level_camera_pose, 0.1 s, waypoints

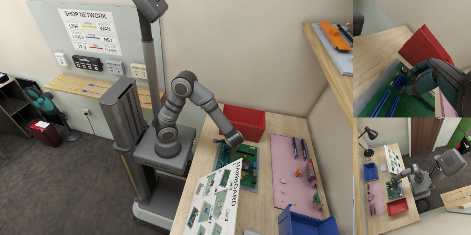R 262 787 594, 2 100 2, 41 -3 91, 25, tips 13 18 105, 20 55 105, 6 56 105. Base. Camera 839, -2 69 72, 100 3 0
R565697398502600502541497591025t500500500i500500500m500500500 B500500500

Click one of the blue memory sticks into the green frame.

R571696398504600505550493587014t501515496i499499499m500499498
